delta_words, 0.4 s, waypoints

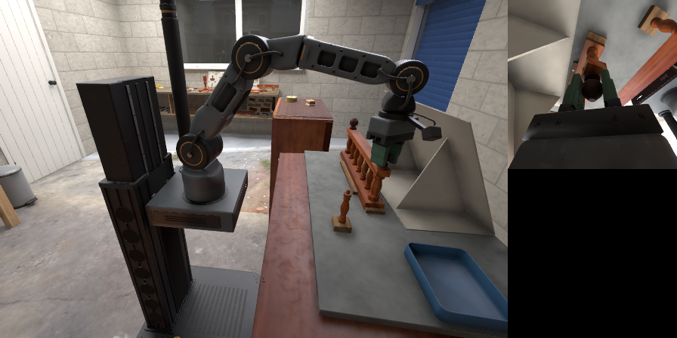R 325 234 534, 0 100 0, -92 0 -39, 29. Base. Camera 398, 0 44 90, 100 0 0

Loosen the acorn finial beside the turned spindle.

R right 0 cw 2 open 14 B500500500
